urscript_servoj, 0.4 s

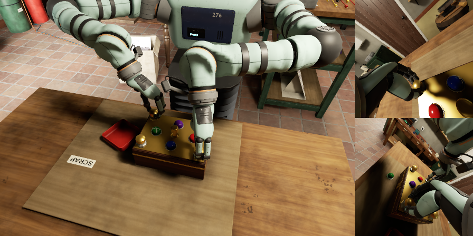R joints 94 62 -74 105 117 -61 9, 505 -78 116, 0 -1 -100, 37 93 -1, 17, tips 14 25 104, 20 55 105, 5 55 105. L joints 99 40 -74 87 94 -110 128, 605 73 114, 0 -1 -100, -91 -40 0, 18, tips 13 -25 104, 20 -55 105, 6 -55 105. Torso joints 212. Base. Camera 946 119 558, -68 -20 -70, -26 97 -2
servoj([1.6360, 1.0865, -1.2858, 1.8364, 2.0469, -1.0566, 0.1638]) # right
rq_move(201) # right
set_thumb([0.014, 0.025, 0.104]) # right
set_index([0.020, 0.055, 0.105]) # right
set_middle([0.005, 0.055, 0.105]) # right
servoj([1.7227, 0.6895, -1.2944, 1.5221, 1.6451, -1.9285, 2.2346]) # left
rq_move(198) # left
set_thumb([0.013, -0.025, 0.104]) # left
set_index([0.020, -0.055, 0.105]) # left
set_middle([0.006, -0.055, 0.105]) # left
set_torso([0.212])
set_base([0.000, 0.000, 0.0000])

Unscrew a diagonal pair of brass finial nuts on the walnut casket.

servoj([1.5718, 0.8615, -1.1493, 1.4245, 2.6634, -1.6527, -0.6594]) # right
rq_move(248) # right
set_thumb([0.013, 0.039, 0.099]) # right
set_index([0.019, 0.047, 0.103]) # right
set_middle([0.005, 0.047, 0.103]) # right
servoj([1.9532, 0.4169, -1.6313, 1.0506, 2.2338, -2.2544, 3.0029]) # left
rq_move(246) # left
set_thumb([0.014, -0.039, 0.100]) # left
set_index([0.019, -0.049, 0.103]) # left
set_middle([0.005, -0.050, 0.103]) # left
set_torso([0.213])
set_base([0.000, 0.000, -0.0001])
